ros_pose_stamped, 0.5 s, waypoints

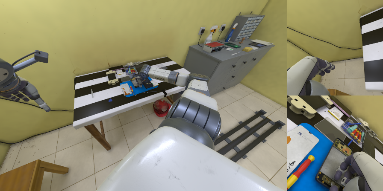R 505 -582 16, -1 1 -100, 86 -51 -2, 4, tips 17 32 107, 18 61 108, 6 43 74, -10 40 64, -22 40 58. L 562 -35 285, 0 0 -100, -100 0 0, 96, tips 15 12 123, 21 -106 124, 4 -106 125, -13 -107 122, -28 -104 102. Base. Camera 96 -66 569, 40 -57 -72, -82 -57 0
right_pose: {position: {x: 0.5049, y: -0.5823, z: 0.0165}, orientation: {x: -0.868, y: -0.496, z: 0.003, w: 0.010}}
right_gripper: {position: 0.0045}
right_thumb: {thumb_x: 0.0174, thumb_y: 0.0324, thumb_z: 0.1068}
right_index: {index_x: 0.0183, index_y: 0.0606, index_z: 0.1081}
right_middle: {middle_x: 0.0062, middle_y: 0.0432, middle_z: 0.0737}
right_ring: {ring_x: -0.0096, ring_y: 0.0401, ring_z: 0.0640}
right_little: {little_x: -0.0217, little_y: 0.0397, little_z: 0.0579}
left_pose: {position: {x: 0.5624, y: -0.0348, z: 0.2849}, orientation: {x: 0.707, y: -0.707, z: 0.000, w: 0.000}}
left_gripper: {position: 0.0960}
left_thumb: {thumb_x: 0.0151, thumb_y: 0.0120, thumb_z: 0.1231}
left_index: {index_x: 0.0211, index_y: -0.1057, index_z: 0.1242}
left_middle: {middle_x: 0.0040, middle_y: -0.1063, middle_z: 0.1253}
left_ring: {ring_x: -0.0125, ring_y: -0.1069, ring_z: 0.1216}
left_little: {little_x: -0.0281, little_y: -0.1044, little_z: 0.1022}
base: {forward: 0.0000, left: 0.0000, turn_left: 0.000}

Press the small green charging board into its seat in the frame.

right_pose: {position: {x: 0.5048, y: -0.5834, z: 0.0026}, orientation: {x: -0.871, y: -0.492, z: 0.002, w: 0.010}}
right_gripper: {position: 0.0000}
right_thumb: {thumb_x: 0.0175, thumb_y: 0.0382, thumb_z: 0.1064}
right_index: {index_x: 0.0193, index_y: 0.0516, index_z: 0.1084}
right_middle: {middle_x: 0.0062, middle_y: 0.0434, middle_z: 0.0739}
right_ring: {ring_x: -0.0097, ring_y: 0.0401, ring_z: 0.0653}
right_little: {little_x: -0.0208, little_y: 0.0394, little_z: 0.0601}
base: {forward: 0.0001, left: 0.0001, turn_left: 0.000}
